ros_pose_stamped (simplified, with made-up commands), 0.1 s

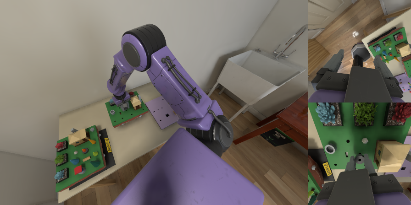R 526 -198 129, 0 0 -100, -11 -99 0, 28. L 400 390 341, 0 0 -100, 50 -87 0, 94. Base. Head -45 53. Camera 102 -52 718, 42 -43 -80, -71 -70 0
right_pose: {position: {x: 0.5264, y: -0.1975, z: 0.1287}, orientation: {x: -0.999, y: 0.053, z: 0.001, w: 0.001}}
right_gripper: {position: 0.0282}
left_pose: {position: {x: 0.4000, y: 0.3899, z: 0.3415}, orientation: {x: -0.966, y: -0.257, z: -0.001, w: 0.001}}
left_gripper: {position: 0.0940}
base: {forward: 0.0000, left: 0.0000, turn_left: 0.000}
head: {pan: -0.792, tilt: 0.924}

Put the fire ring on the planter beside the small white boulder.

right_pose: {position: {x: 0.5274, y: -0.1981, z: 0.1122}, orientation: {x: -0.998, y: 0.057, z: 0.000, w: 0.002}}
right_gripper: {position: 0.0002}
left_pose: {position: {x: 0.4002, y: 0.3896, z: 0.3415}, orientation: {x: -0.966, y: -0.257, z: -0.001, w: 0.001}}
